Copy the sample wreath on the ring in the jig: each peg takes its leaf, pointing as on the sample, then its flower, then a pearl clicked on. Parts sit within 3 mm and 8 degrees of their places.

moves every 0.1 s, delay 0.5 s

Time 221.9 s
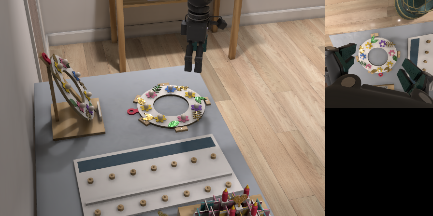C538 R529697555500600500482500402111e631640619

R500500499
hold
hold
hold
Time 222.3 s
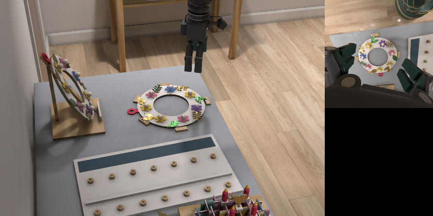C538 R529697555500600500482500402111e631640619

hold
hold
hold
hold
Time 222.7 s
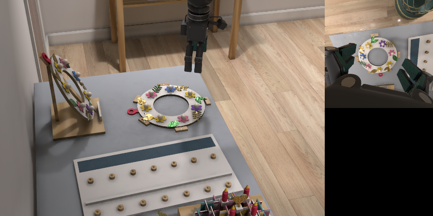C538 R529697555500600500482500402111e631640619

done
